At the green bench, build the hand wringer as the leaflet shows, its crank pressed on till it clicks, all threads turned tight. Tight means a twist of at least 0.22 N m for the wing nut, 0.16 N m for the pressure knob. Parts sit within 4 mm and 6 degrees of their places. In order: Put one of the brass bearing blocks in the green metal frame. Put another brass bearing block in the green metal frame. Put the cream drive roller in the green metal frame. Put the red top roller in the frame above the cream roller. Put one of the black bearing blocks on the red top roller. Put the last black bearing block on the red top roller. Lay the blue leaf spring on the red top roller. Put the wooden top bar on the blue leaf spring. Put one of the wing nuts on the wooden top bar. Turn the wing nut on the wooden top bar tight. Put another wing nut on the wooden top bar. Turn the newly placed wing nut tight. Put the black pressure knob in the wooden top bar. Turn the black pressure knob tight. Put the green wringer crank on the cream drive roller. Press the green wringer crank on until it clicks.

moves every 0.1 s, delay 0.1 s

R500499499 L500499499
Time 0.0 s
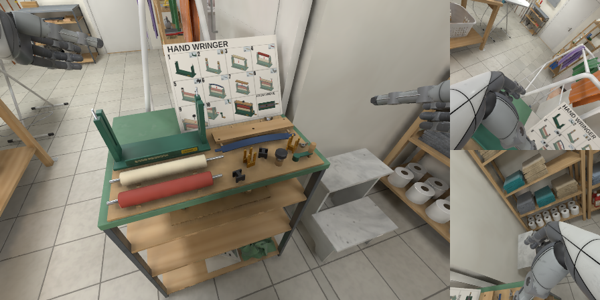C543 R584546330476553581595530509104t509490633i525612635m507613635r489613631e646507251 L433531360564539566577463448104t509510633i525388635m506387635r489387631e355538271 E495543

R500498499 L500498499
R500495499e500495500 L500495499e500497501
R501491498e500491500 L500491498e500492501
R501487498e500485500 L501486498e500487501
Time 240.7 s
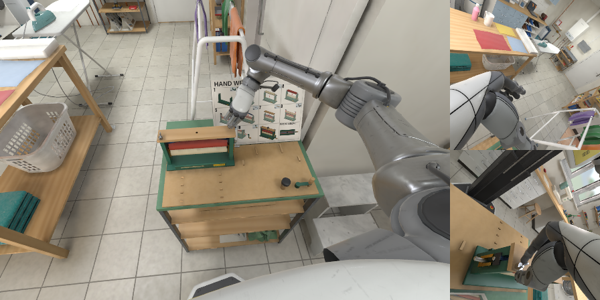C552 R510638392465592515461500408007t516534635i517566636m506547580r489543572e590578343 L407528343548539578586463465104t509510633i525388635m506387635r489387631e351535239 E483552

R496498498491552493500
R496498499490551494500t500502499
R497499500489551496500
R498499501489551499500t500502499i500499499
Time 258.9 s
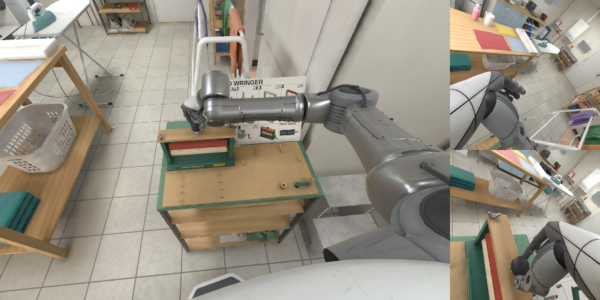C552 R477634386506600503424502564020t514526634i517575635m507548568r489547560e580581346 L407528343548539578586463465104t509510633i525388635m506387635r489387631e351535240 E483552

Rt499496500i500504500
hold
Rm500499504r500498503
Rt500498500m500500506r500499505
R501500499499500501500i500501500m500500506r500499506
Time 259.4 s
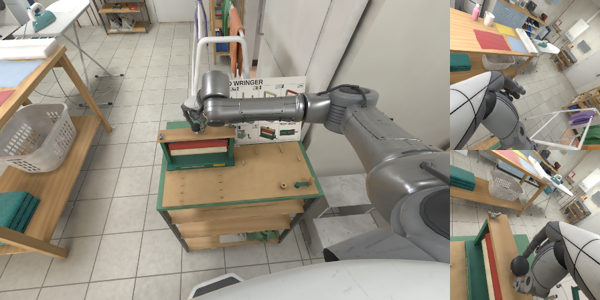C552 R477634385506600503424502564025t514522634i517579635m507548570r489546562e580581345 L407528343548539578586463465104t509510633i525388635m506387635r489387631e351535240 E483552

R502499498498500504500m500500507r500499506
R504499493497500506500r500499505
R507498481m500499504r500498504
R510499478m500500502
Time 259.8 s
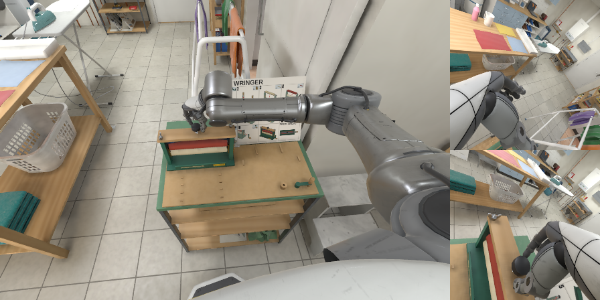C552 R477634384501600501423501564026t514521634i517580635m507548578r489545569e582582344 L407528343548539578586463465104t509510633i525388635m506387635r489387631e351535239 E483552

R510500492
R512500508i500489500
R517500514i500486499
R513500517i499484499
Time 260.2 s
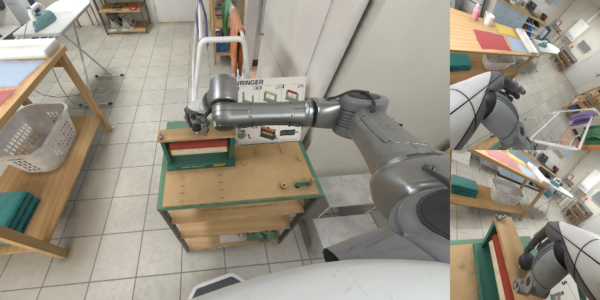C552 R480633382500600500423500564032t514521634i517592636m507547580r489543571e588582343 L407528343548539578586463465104t509510633i525388635m506387635r489387631e351535240 E483552

R492501524i500481499
R475500523i501484498
R475498506i500498500
R484498489i500505501
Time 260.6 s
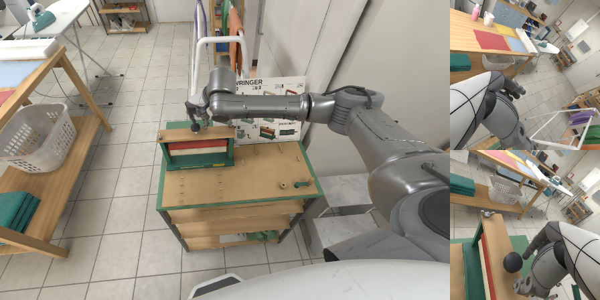C552 R475634390500600499423500564023t514521634i517573634m507547580r489543571e578582345 L407528343548539578586463466104t509510633i525388635m506387635r489387631e350535239 E483552

R485498483i500507501
R491499481t501508500e494501501
R511499474t502512500e515501496
R527500476500500500500t502512499i500501500e529502491
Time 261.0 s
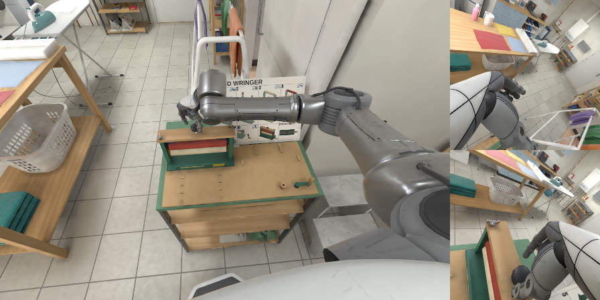C552 R472634384500600500423500564031t513517634i517580635m507547580r489543571e580583345 L407528343548539578586463465104t509510633i525388635m506387635r489387631e350535240 E483552

R526500493t501503499
R518499510t500499500
R519500516t499497500i498492499
R514500518i498488499
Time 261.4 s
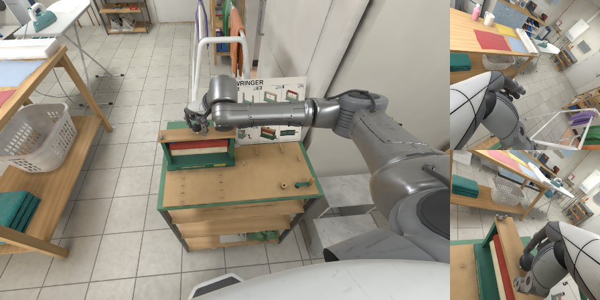C552 R480634382500600500423500564030t514523634i518590636m507547580r489543571e588582343 L407529343548539578586463465104t509510633i525388635m506387635r489387631e351535240 E483552

R493500524i499485499
R475499522i501488499
R475498505i500498500
R483499489i500503500
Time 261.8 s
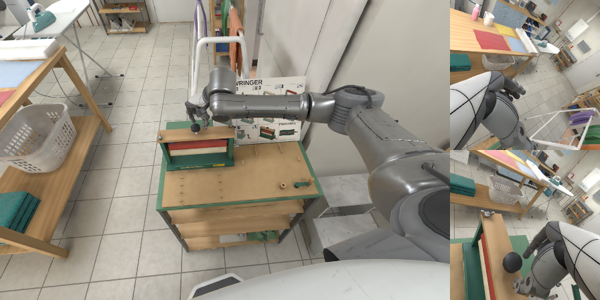C552 R477634390500600499423500564025t514521634i516577635m507547580r489543571e580582345 L407528343548539578586463465104t509510633i525388635m506387635r489387631e350535239 E483552

R485499483i500504501
R491499481t501508500
R512499474t502512500
R527500475t502512500e530500492
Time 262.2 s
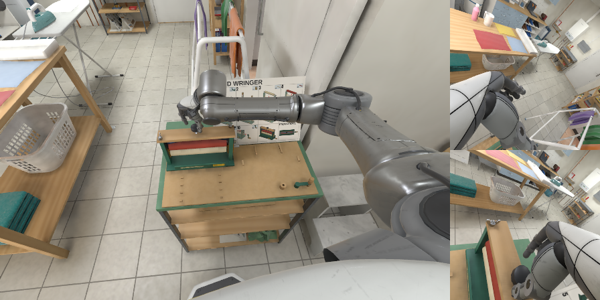C552 R471634385500600500423500564034t512513634i516580636m507547580r489543571e577583345 L407528343548539578586463465104t509510633i525388635m506387635r489387631e350535239 E483552

R526500492t501504500
R518500510t500499500
R519500516i499491499
R514500518t500497500i499487499
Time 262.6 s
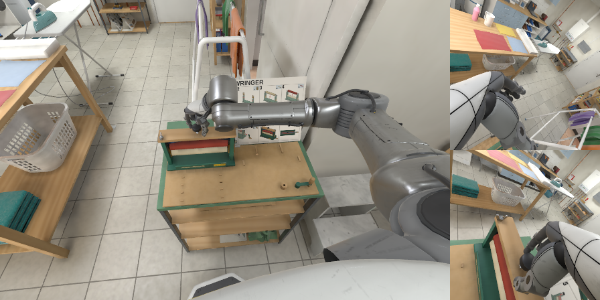C552 R479634381500600500423500564029t514524634i517590636m507547580r489543571e586583344 L407528343548539578586463465104t509510633i525388635m506387635r489387631e351535240 E483552

R492500524i500484499
R474499522i501487498
R475499505i500499500
R484499489i500504500
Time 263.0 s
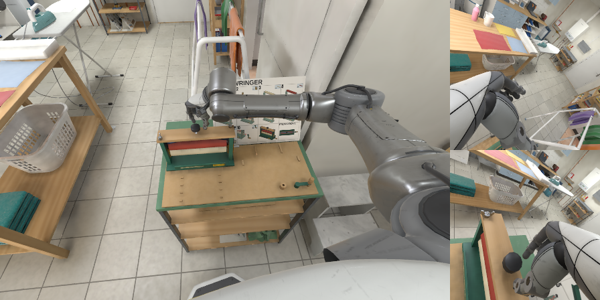C552 R475634390500600499423500564025t514520634i517575634m507547580r489543571e578581346 L407528343548539578586463466104t509510633i525388635m506387635r489387631e350535239 E483552

R485499483
R491499480t502508499i500503500
R512499474t502512499
R527500476t502512499
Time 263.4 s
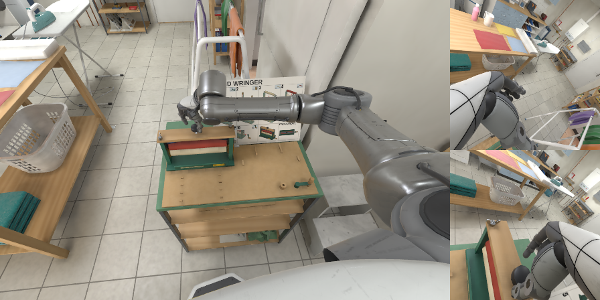C552 R471634385500600500423500564034t512513634i516580635m507547580r489543571e577583345 L407528343548539578586463465104t509510633i525388635m506387635r489387631e350535239 E483552

R526500493t501503500
R515500507t500499500
R509500510i499491500
Ri498488500
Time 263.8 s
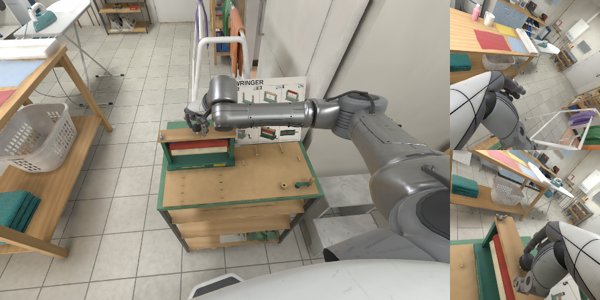C552 R479634381500600500423500564029t514523634i518590636m507547580r489543571e586584343 L407528343548539578586463465104t509510633i525388635m506387635r489387631e351535240 E483552

Rt500499500i499486499
Ri500485499
Ri501483499
Ri501482498
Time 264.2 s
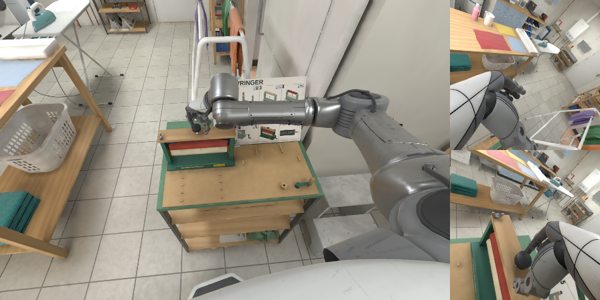C552 R480634382500600500423500564031t514522634i515589636m507547580r489543571e586583343 L407529343548539578586463465104t509510633i525388635m506387635r489387631e351535239 E483552

Ri502480498
R506501499i502479497
R513500502i503478497e506493501
R514500508i503477497e506493501
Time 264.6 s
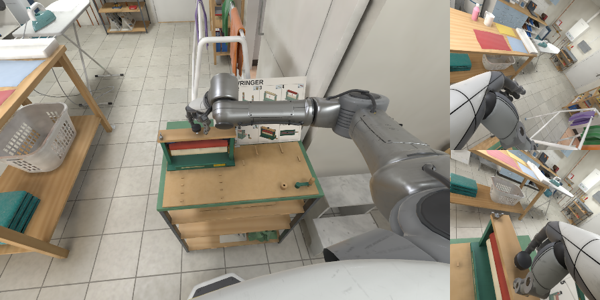C552 R480634382500600500423500564030t514521634i515588636m507547580r489543571e587583343 L407529343548539578586463465104t509510633i525388635m506387635r489387631e351535239 E483552

R497500519i503475496e485495507
R476500522i503478496
R474499508
R482499492i499508502
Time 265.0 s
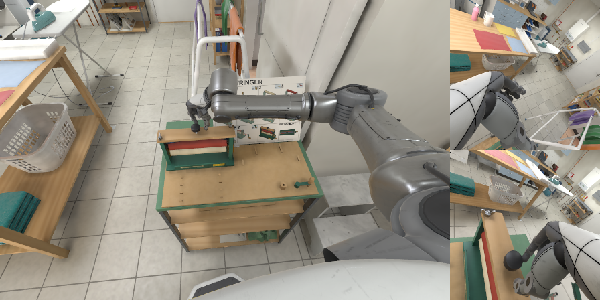C552 R477634389500600500423500564019t514521634i518565632m507547580r489543571e581581345 L407528343548539578586463465104t509510633i525388635m506387635r489387631e350535239 E483552

R485499485i498516503
R488499482t501506500i499515503
R507500475t502511500i499509501
R525500473t502512500
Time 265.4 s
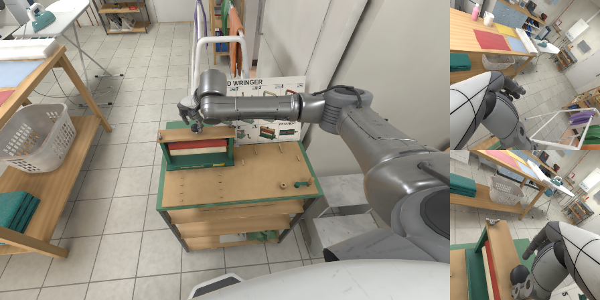C552 R472634386500600500423500564034t512512634i516577635m507548580r489543571e577582346 L407528343548539578586463465104t509510633i525388635m506387635r489387631e350535240 E483552

R527500489t501505500
R519499507t500499500
R518500515i500492500
R516500517i499488499
